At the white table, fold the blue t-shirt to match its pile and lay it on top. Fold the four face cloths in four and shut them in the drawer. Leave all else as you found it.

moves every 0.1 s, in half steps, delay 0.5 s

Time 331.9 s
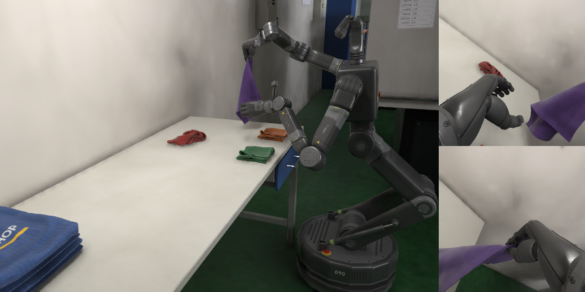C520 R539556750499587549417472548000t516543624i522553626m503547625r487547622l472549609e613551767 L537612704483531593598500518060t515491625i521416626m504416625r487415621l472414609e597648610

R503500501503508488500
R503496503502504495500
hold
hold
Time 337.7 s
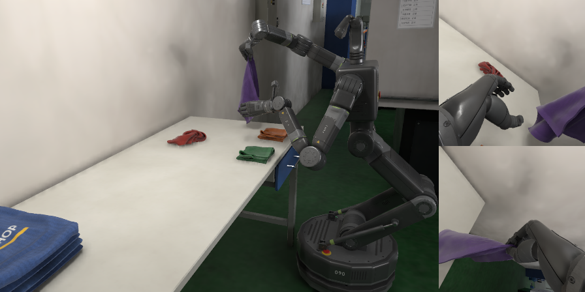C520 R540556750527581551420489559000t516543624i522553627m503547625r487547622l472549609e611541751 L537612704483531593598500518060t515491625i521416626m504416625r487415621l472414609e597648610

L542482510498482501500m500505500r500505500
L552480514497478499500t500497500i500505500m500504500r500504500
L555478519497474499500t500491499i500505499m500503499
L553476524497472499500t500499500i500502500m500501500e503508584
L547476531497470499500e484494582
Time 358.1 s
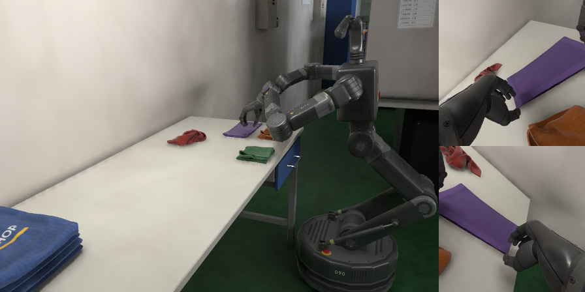C520 R560636758495600502409494542029t515525624i520568625m504568625r487568621l473571609e641583803 L538636709495600502591506459029t515475624i521431626m504431625r487431622l472429609e562616622

B522500500
hold
hold
hold
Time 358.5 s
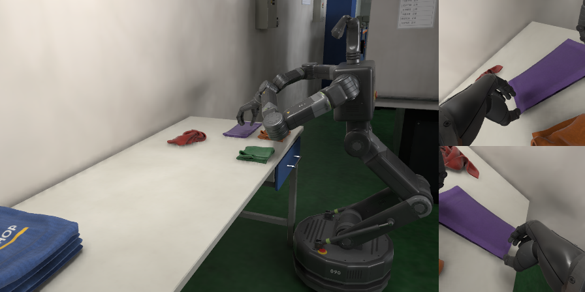C520 R554635760494600502409494542029t515525624i520568625m504568625r487568621l473571609e636583805 L532636711494600503591506459029t515475624i521431626m504431625r487431622l472429609e557616625

hold
hold
hold
hold
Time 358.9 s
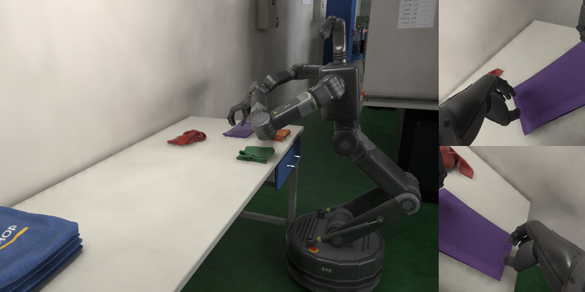C520 R546636764495600502409495542029t515525624i520568625m504568625r487568621l473571609e627583810 L524636715495600502591506459029t515475624i521431626m504431625r487431622l472429609e548616629

hold
hold
hold
R505494506t500501500i501499500m500499500r500499500l500499500 L502496505500508500500i500499500m500499500r500499500l500499500
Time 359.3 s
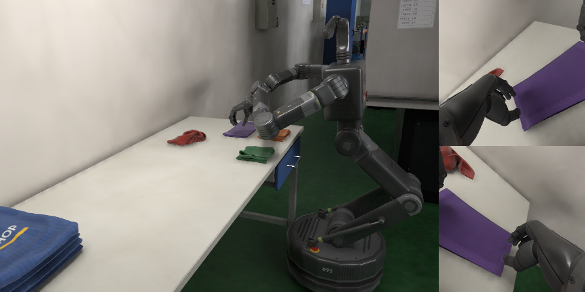C520 R546636764495600502409495542029t515525624i520568625m504568625r487568621l473571609e627583809 L524637715495600502591505459029t515475624i521431626m504431625r487431622l472429609e549616629

R510490513t500506499i500497499 L503492512499516498500
R516484521t500501500i500499500 L506486519499526498500
R521482528t500506499i500496499m500498499 L509484524499534498500
R523480531501500502500t500498500i500501500m500499500 L509484529498536496500
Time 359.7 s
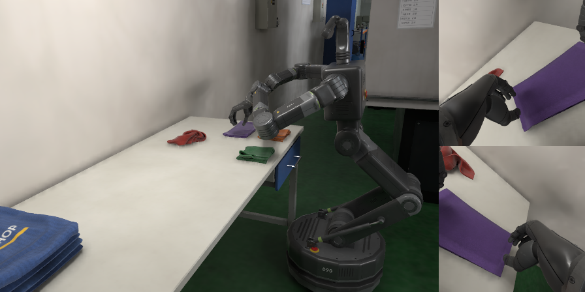C520 R547636764495600502409495542029t515525624i520568625m504568625r487568621l473571609e627583809 L524636715495600502591506459029t515475624i521431626m504431625r487431622l472429609e549616629

R525480530t500498500m500500501 L510486533498536496500
R523480531t500497501i500502501m500501501 L511488534499538498500
R524480533501500502500 L512490536499538498500
R524482533 L514492535497538499500
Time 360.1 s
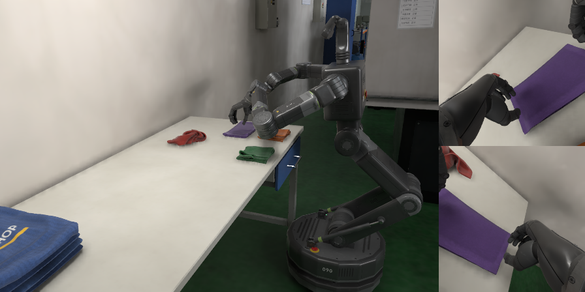C520 R549634768495600502409495542024t515528624i521566625m504567625r487568621l473570609e632582812 L525634719497600502583504444030t515475624i521430626m504430625r487430622l472428609e548614629

R525482530501500502500 L515494537497538499500
R525480530e541486512 L516494539500538500500
R525480530501500502500 L517494538500536500500
R524480533502500504500 L518496540500536500500
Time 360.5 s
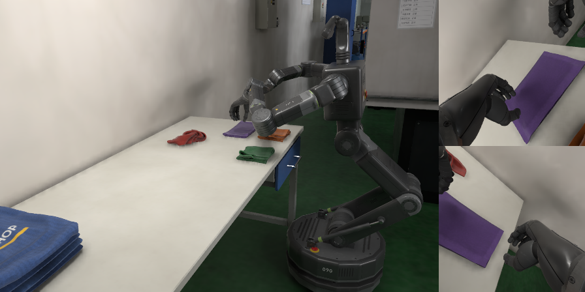C520 R553630774494600502409494542026t515526624i521567625m504567626r487568621l473570609e638581815 L527633725499600501567502426030t515475624i521430626m504430625r487430622l472428609e547613631

R526482532 L519498542500538500500
R525480530503500503500 L521500546502538499500
R524480529503500503500 L522502549502538499500
R524482529502500505500 L523504551500536500500
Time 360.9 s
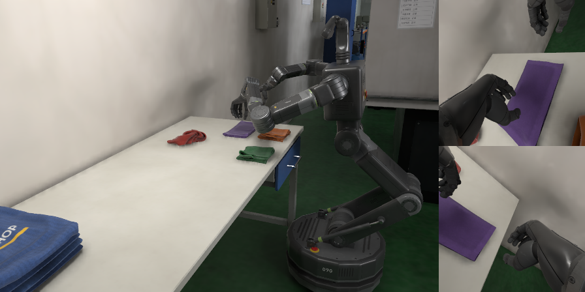C520 R558627781493600503409492541026t515526624i521567626m504567626r487568621l473570609e646579817 L530632733500600500545500411030t515475624i521430626m504430625r487430622l472428609e546611637

R526482528502500505500 L525506555500538500500
R527482530502500505500 L526506556500538500500
R525480530502500505500 L525510555503538501500
R526482532502500505500 L526512552503536501500
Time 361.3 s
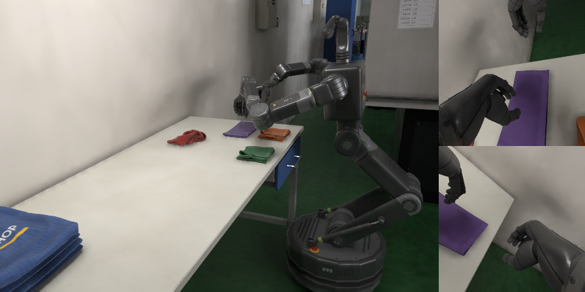C520 R563623789490599505410489541026t515526624i521567626m504567626r487568621l473570609e657578820 L534632744500600500517500401030t515475624i521430626m504430625r487430622l472428609e546609647

R525482535 L525518550500536500500
R525482541501500502500 L523528547500536500500
R524480544501500502500 L521542541500534500500
R521486537 L515546528501526502500
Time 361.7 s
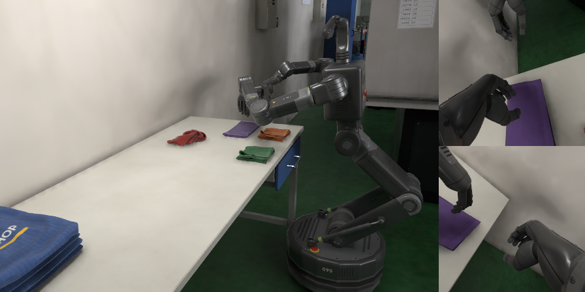C520 R568620795487599506410485541026t515526624i521567626m504567626r487568621l473570609e665578820 L539634754500600499493499400030t515475624i521430626m504430625r487430622l472428609e547608656

R513490525 L509542516501516502500
R507494510 L503526503
hold
hold
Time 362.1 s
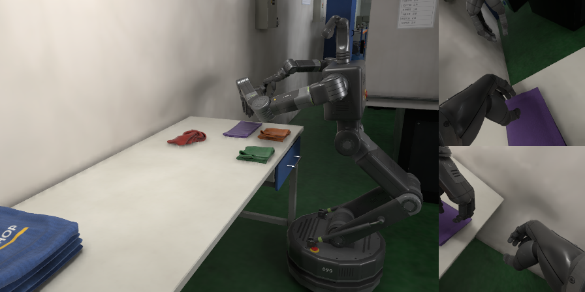C520 R573617803484599507410483541026t515526624i521567626m504567626r487568621l473570609e674578820 L543639765500600500468500405030t515475624i521430626m504430625r487430622l472428609e551606669

hold
hold
hold
L501496497
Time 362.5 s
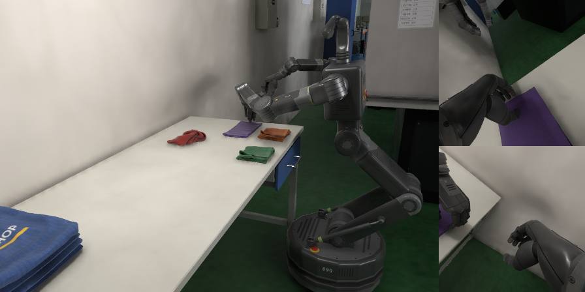C520 R575615808484598507410483541026t515526624i521567626m504567626r487568621l473570609e680578819 L545646768500600499458499409030t515475624i521430626m504430625r487430622l472428609e555608675

R500496496
L499496498
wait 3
L499506498
L498520501502502499500
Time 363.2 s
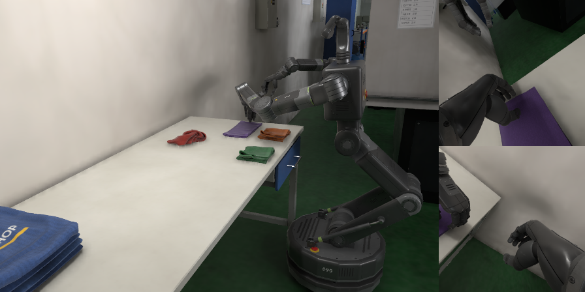C520 R575615807484598507410483541026t515526624i521567626m504567626r487568621l473570609e680578819 L545646768500600500459500409030t515475624i521430626m504430625r487430622l472428609e555608674

L499526503
R499498498 L500518500
L499508498
L500506496
Lt500501501
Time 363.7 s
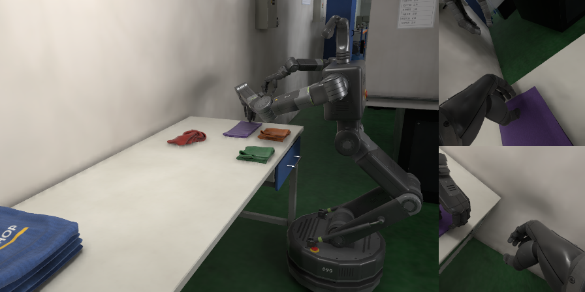C520 R575615807484598507410483541026t515526624i521567626m504567626r487568621l473570609e680578819 L544648768500600500458500409030t515475624i521430626m504430625r487430622l472428609e555609675

hold
R501498497 L499504498
hold
Lm500500501
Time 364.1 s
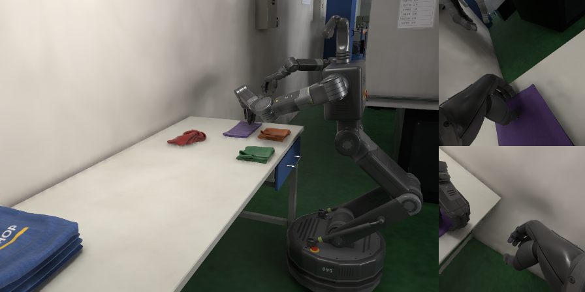C520 R575615807484598507410483541026t515526624i521567626m504567626r487568621l473570609e679578819 L544650769500600500458501409030t515475624i521431626m504430625r487430622l472428609e556610675

L500504496t499501500
hold
hold
L499504494t499495500i500506500m500506500r500506500l500505500
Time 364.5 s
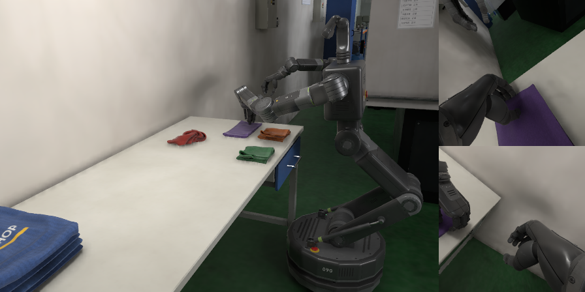C520 R575615807484598507410483541026t515526624i521567626m504567626r487568621l473570609e679578819 L544650769500600500458500409030t516476625i521431626m504430625r487430622l472428609e556610676

L499504492
L498504490t500495500i500506500m500506500r500506500l500505500
L497504488t500494500i500506500m500506500r500506500l500505500
L497504488i500506500m500506500r500506500l500505500
L497504488t500495500i500506500m500506500r500506500l501506500
L497504488t500494499i500507499m500506499r500506499l501506500
L497504488t500494499i500507499m500506499r500506499l500505500
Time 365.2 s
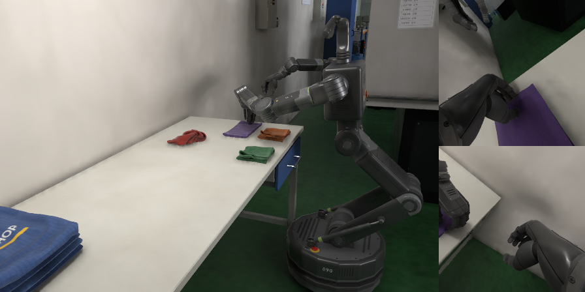C520 R575615807484598507410483541026t515526624i521567626m504567626r487568621l473570609e679578819 L544650769500600500458500409023t515473625i521435626m504435626r487435622l472433609e556610675

L495504489t500494500i500507500m500506500r500506500l500505500
L495504489t500496500i500506500m500506500r500505500l500505500
L495506489t500499499i500501499m500507499r500505500l500505500
L498506490i500500499m500508499r500505500l500506500
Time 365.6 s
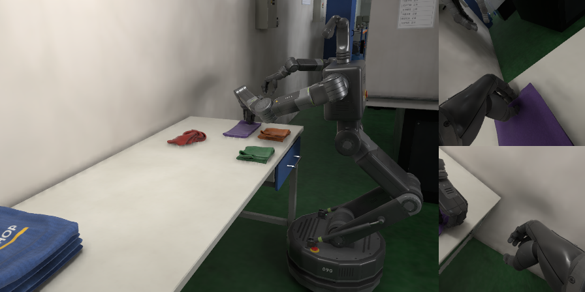C520 R575615807484598507410483541026t515526624i521567626m504567626r487568621l473570609e679578819 L544650767500600501458501409011t515468625i521441626m504442626r487442622l472439609e555610674

Lt502479493i499513495m501506496l500505500
Lt504463485i498520491m501509494
Lt506452476i497525488m501511492
hold
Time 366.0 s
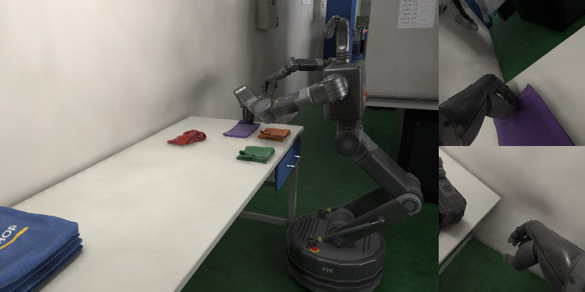C520 R575615807484598507410483541026t515526624i521567626m504567626r487568621l473570609e679578819 L543650766500600501458501409007t515468626i521446627m504447627r487449622l472446609e555611673

hold
Li496526487m503512494
Lt506455475
hold
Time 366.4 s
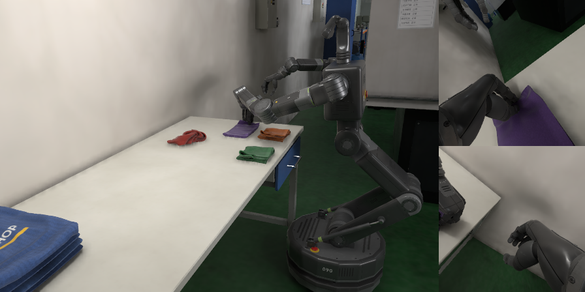C520 R575615807484598507410483541026t515526624i521567626m504567626r487568621l473570609e679578819 L543650766500600501458501409003t515466625i522449626m504448626r487452622l472451609e555611672

hold
L499490494
L498480490
L494466483500498500500
L491452476m504512493
L488448468504500498500
L485452463509500496500
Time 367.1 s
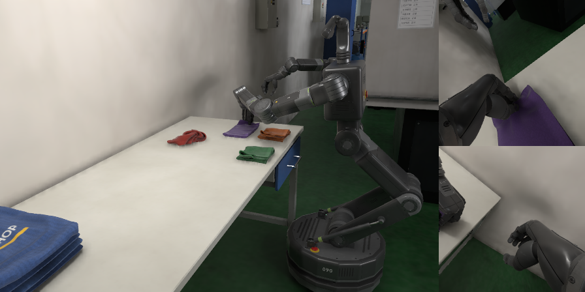C520 R575615807484598507410483541026t515526624i521567626m504567626r487568621l473570609e679578819 L543650765500600500458500409001t515465625i522448626m501449626r487452622l472451609e555611672

L484458459511500495500
L483462457511500495500
L482464455511500495500
L481464454511500495500
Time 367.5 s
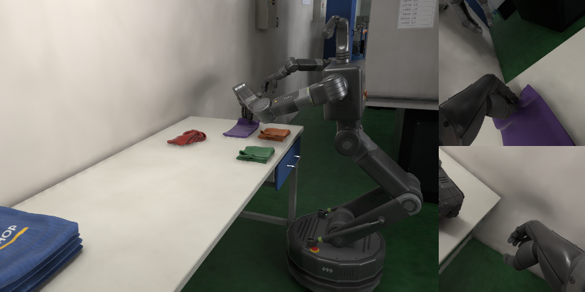C520 R575615807484598507410483541026t515526624i521567626m504567626r487568621l473570609e679578819 L541643762500600500459500409001t515464625i522448626m503449626r487452622l472451609e552608668

L480464452511500495500
L479468450509500496500
L477474449508500494500
L477482449510500493500
